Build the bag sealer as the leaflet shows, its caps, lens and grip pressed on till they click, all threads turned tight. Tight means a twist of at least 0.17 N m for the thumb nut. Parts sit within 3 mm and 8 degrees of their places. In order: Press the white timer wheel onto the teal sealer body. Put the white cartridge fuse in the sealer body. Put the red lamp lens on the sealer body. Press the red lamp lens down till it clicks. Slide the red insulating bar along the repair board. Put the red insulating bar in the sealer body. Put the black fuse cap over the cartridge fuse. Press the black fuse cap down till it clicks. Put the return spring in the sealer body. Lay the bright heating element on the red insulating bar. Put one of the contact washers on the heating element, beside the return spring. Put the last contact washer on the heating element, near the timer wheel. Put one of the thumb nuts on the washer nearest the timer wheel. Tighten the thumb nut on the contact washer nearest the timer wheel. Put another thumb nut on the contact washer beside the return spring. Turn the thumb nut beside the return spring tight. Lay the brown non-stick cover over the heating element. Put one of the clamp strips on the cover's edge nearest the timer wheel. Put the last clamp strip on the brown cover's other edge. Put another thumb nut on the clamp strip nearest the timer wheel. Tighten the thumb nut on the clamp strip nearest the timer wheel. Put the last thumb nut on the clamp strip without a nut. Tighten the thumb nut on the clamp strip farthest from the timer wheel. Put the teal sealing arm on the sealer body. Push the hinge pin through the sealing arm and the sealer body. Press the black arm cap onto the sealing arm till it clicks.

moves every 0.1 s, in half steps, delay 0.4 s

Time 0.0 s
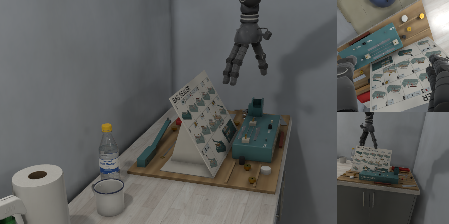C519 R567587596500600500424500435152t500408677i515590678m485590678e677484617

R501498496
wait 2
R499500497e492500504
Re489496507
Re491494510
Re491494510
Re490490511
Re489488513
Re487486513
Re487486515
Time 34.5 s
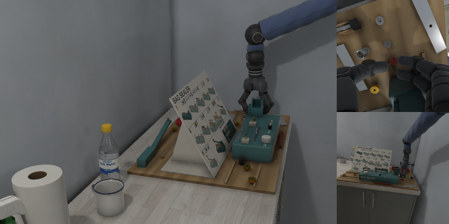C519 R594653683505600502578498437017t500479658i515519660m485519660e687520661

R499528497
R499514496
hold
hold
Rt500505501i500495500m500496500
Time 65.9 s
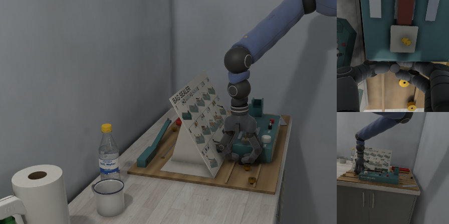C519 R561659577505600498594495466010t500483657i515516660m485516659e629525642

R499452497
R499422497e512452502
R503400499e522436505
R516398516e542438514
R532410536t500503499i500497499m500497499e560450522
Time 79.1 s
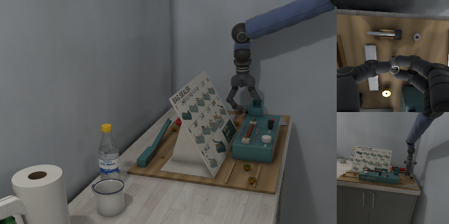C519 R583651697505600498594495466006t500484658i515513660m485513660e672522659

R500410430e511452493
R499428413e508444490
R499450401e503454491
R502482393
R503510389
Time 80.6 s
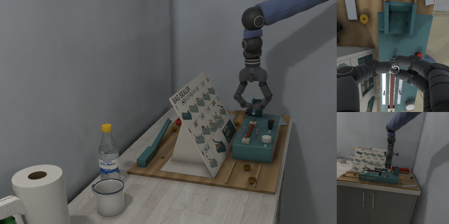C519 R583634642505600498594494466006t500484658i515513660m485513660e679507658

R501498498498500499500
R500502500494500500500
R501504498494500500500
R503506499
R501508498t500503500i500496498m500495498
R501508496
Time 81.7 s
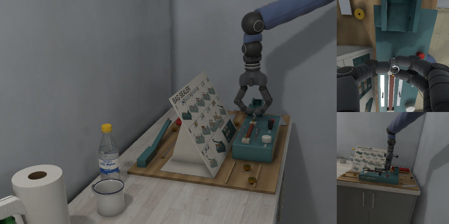C519 R584638641506600495594493467006t500484659i515512660m485513660e679510658

R499506496
R501504496t500501499i500499499m500498499
Rt500501500i500499500m500499500
Rt500499500i500501500m500501500
Rt500497500i500503500m500503500
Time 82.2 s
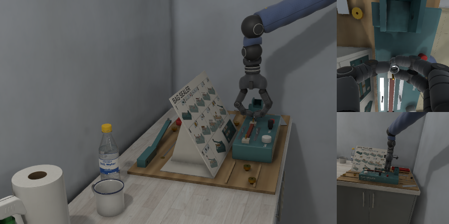C519 R584641641506600495594493466006t500484659i515512659m485513660e678512659

Rt500496500i500504500m500504500
Rt500496500i500504500m500505500
Rt500498500i500504500
Ri500503500
hold
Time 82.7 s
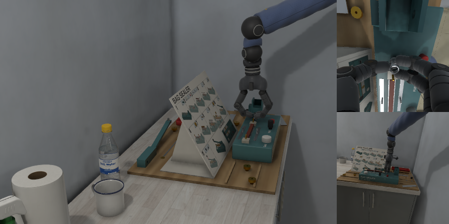C519 R584642641506600495594493466009t500482659i515514660m485514660e678512659

hold
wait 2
R497476497
R492452493t500497500i500504500m500504500e493480496
R468436483t500489500i500512500m500512500e476466490
R444428473t500489500
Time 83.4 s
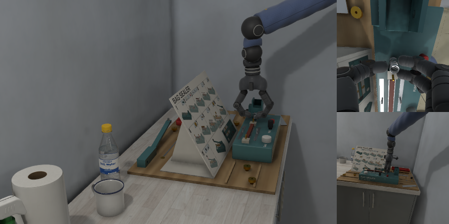C519 R584642641506600495594493466018t500479659i515519660m485519660e678512659

R427424465502498501500
R421422464
R423422464e430444469
R423422464502500501500e429428460
R423420464e433442461
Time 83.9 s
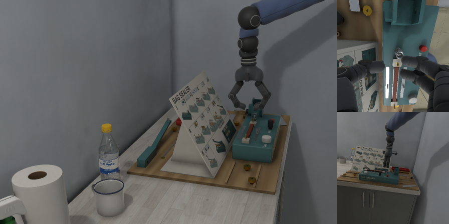C519 R577630638505600495594493467034t500471659i515528660m485528660e673506657

R426420463501498503500e438460465
R423422464e437448456
R421426464e432436444
R416430462501500503500e428450445
R413438459
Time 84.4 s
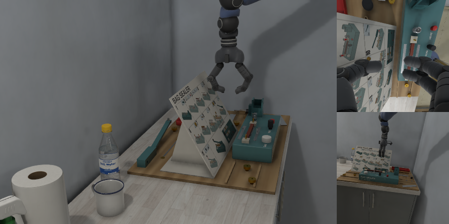C519 R556609629505600496594494467041t500467659i515531660m485531660e655490648

R409454457503498503500
R403468455
R397482453
R396492453501500503500
R398498452503498503500e407516429
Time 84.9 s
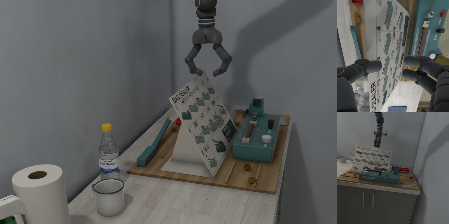C519 R536592621503600497595496468041t500467659i515531660m485531660e637477634

R400498452e411518424
R400504452503498503500e410530422
R403520455e412540421
R420550463503500503500
R442578472503500503500
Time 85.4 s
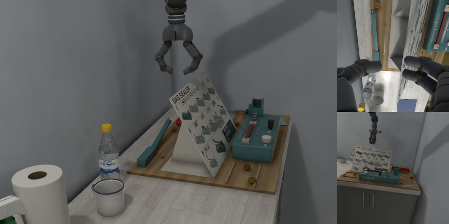C519 R505587608502600498595497469041t500467659i515531660m485531660e612477616

R469600486
R489610496
R500614500
R503612497
R504610495
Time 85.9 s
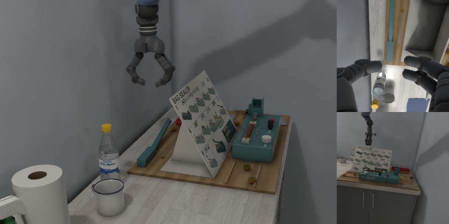C519 R482597598501600500595499470041t500467659i515531660m485531660e591488598

R501608496
R501598498
R501582498
R503558497
R503538497
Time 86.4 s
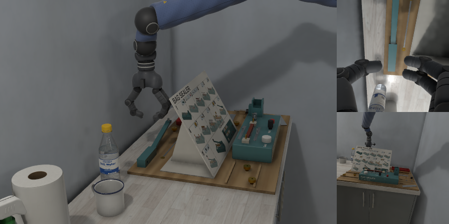C519 R480628597501600500595499470041t500467659i515531660m485531660e586507600

R501516498
hold
hold
hold
R503512497
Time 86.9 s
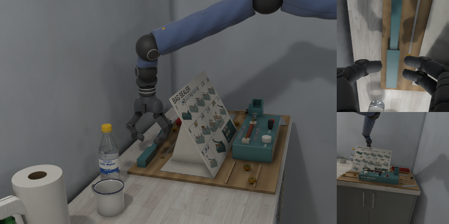C519 R480648598500600500595500470041t500467659i515531660m485531660e584520599

R503528497
R504542495
R501544496
R501536496
R501522496
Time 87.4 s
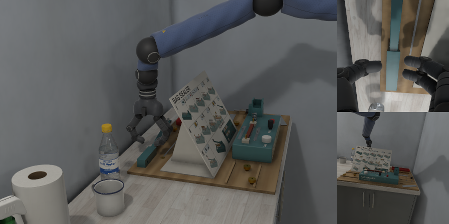C519 R480651598500600500595500470041t500467659i515531660m485531660e584522599

R503510497
R503502497
hold
Rt500507500i500496500m500496500
Ri500495500m500495500
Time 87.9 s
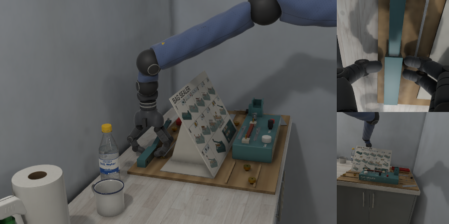C519 R480661597500600500595500470041t500467659i515531660m485531660e582529598

Rt500506500i500495500m500495500
Rt500499500i500495500m500495500
Rt500497500i500495500m500495500
Rt500501498i500498499m500498499
Rt500509495i500493496m500493496
Rt500516492i500489494m500489494
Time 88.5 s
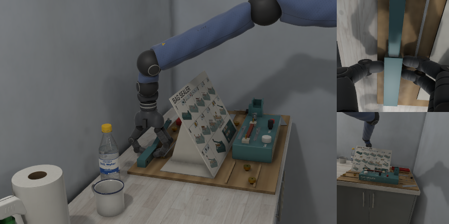C519 R480661597500600500595500470031t500473659i515527660m485527660e582529598

Rt500516492m500488494
Rt500515493i500487495m500487495
Rt500514494
Ri500488496m500488496
Rt500513495i500489496m500489496
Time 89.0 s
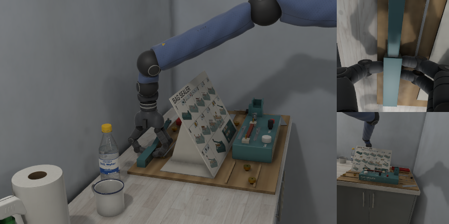C519 R480661597500600500595500470027t500474657i515523659m485523659e582529598

Rt500512495i500490496m500490496
Rt500511495i500491496
R499494497499494502500t500510496i500492497m500492497
R496490499499488502500t500509496
R491490501500480500500i500493497
R487492502502474501500
R487496500502476501500t500508497m500493497e484524478
R492496499500484500500e489530482
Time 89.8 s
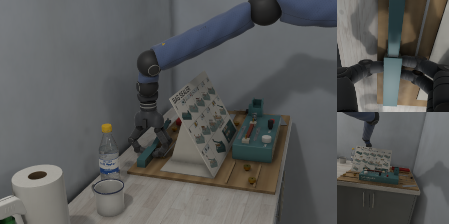C519 R480661597500600500596500472026t500474658i515523659m485523660e582529599

R498502499500490500500t500504498i500496498m500496498e490526486
R500500500t500500499i500499500m500499500
Rt500499500i500501500m500502500
Rt500498500i500503500m500503500
Rt500497500i500504500m500504500
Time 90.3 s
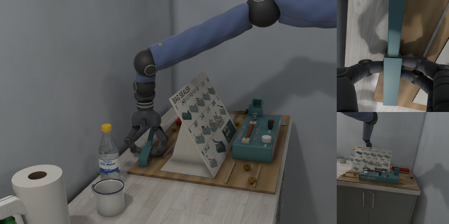C519 R477660598500600500600500491027t500474659i515523660m485523660e580531595

Rt500495500i500507500m500506500
hold
Rt500498500
Ri500501500
hold
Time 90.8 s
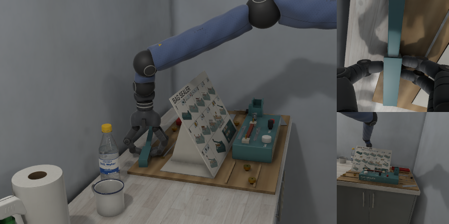C519 R477661598500600500600500493032t500471658i515526660m485526660e580531595

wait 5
R503498497
hold
hold
hold
R503474497
R508454503t500505500i500496500m500496500
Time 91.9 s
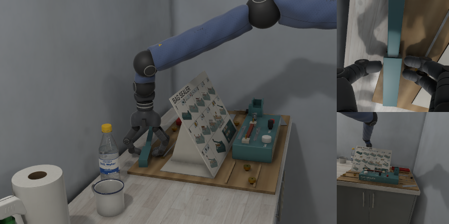C519 R477661598500600500600500493041t500467658i515531660m485531660e580531595

R528444524500508500500t500513500i500488500m500488500
R555452545500516500500i500488500m500488500
R573470566500522500500t500509500i500488500m500488500
R582492571498524499500t500506500i500495500m500495500
R572510564499522497500t500505500i500495500m500495500
R557518550499518497500t500497499i500498499m500497499
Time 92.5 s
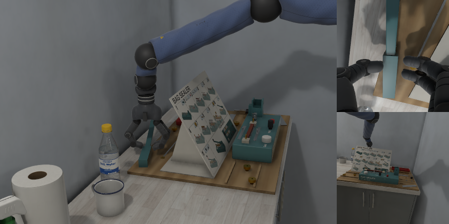C519 R479654601499600500600501490032t500472658i515527660m485527660e584526600

R540520532501512498500t500503496i500492497m500491497
R527516521500508500500t500499500i500499500m500499500
R515508507500504500500t500506498i500496498m500496498
Rt500501502i500502501m500503501
Rt500502500i500498500m500499500
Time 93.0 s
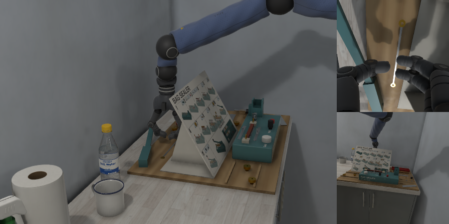C519 R498653618500600500596500471010t500483658i515516660m485515660e600523620

Rt500499502i500502502m500503502
Rt500500501m500502501
hold
R501500498
R501514498
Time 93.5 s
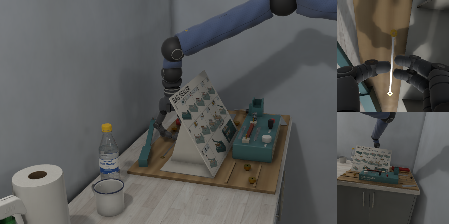C519 R502655621500600500595500467005t500485658i515512659m485512659e603524623

R501530498
R501534498
R501526498
R501514496
hold
hold
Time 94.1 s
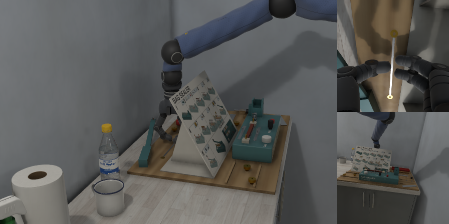C519 R501659621500600500595500467006t500485658i515514660m485514660e602527622

hold
hold
Rt500504500i500496500m500496500
Rt500505500i500495500
Rm500495500
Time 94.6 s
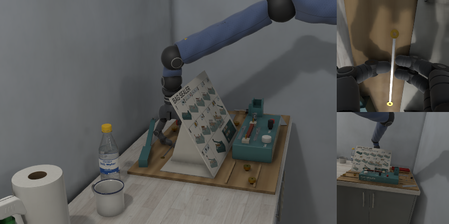C519 R501663621500600500595500467006t500485658i515513660m485514660e602530622

Rt500504500i500495500m500495500
R501498498t500499500i500499500m500499500
Rt500501499i500498499m500499499
Rt500502497i500498498m500499498
Rt500503498
Ri500497499m500498499
hold
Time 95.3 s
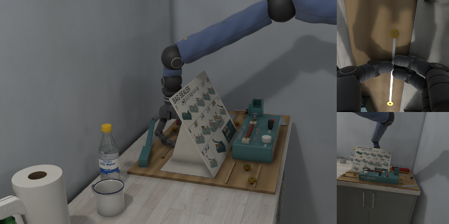C519 R501662621500600500595500467000t500489659i515510660m485510660e602529622

hold
R500476500
R496454505
R487430515
R480414523
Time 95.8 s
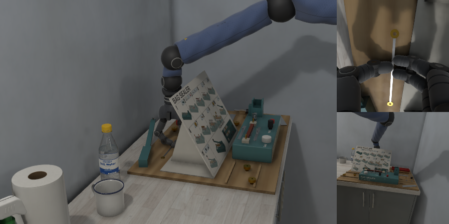C519 R501663621500600500595500467000t500489658i515510660m485510659e602530622

R475400525
R480396521
R487390513
R494388506
R497388501
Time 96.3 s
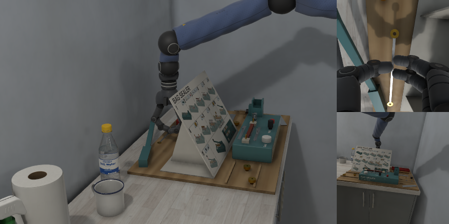C519 R498647626499600500595501467000t500489658i515509660m485510660e602522622

R499388497e494444479
R502386494e497440478
R508388494e502428475
R530398493e520424490
R554410490e544432513
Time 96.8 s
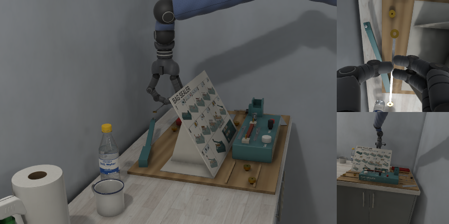C519 R495618629499600500595501467000t500489658i515509660m485510660e603506620

R582438487
R599466486
R608488485
R609496483e586474545
R610500479e584464534
